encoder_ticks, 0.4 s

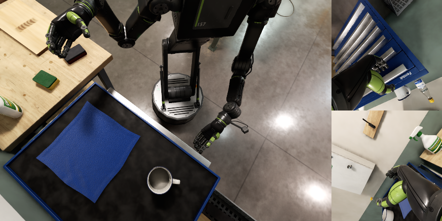R joints -16 27 88 142 71 -68 97, 266 -501 394, 95 29 14, 31 -94 -14, 80, tips 15 -1 124, 21 94 126, 4 95 125, -12 96 122, -28 96 107. L joints 22 3 -30 80 51 -34 140, 579 -78 53, 60 -74 31, -19 24 95, 53, tips 15 -13 124, 21 -81 126, 4 -81 125, -12 -81 122, -28 -82 109. Torso joints 463. Camera 625 -306 748, -33 11 -94, 14 99 7
1861,2357,3048,3669,2855,1272,3152,80,15,-1,124,21,94,126,4,95,125,-12,96,122,-28,96,107,2296,2078,1702,2963,2626,1660,3646,53,15,-13,124,21,-81,126,4,-81,125,-12,-81,122,-28,-82,109,463

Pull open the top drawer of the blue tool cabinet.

1861,2357,3049,3669,2855,1272,3152,59,15,9,124,21,84,126,4,85,125,-12,85,122,-27,87,110,2359,2032,1697,2859,2643,1681,3617,40,15,-19,124,21,-72,126,4,-73,125,-12,-73,122,-28,-72,109,463
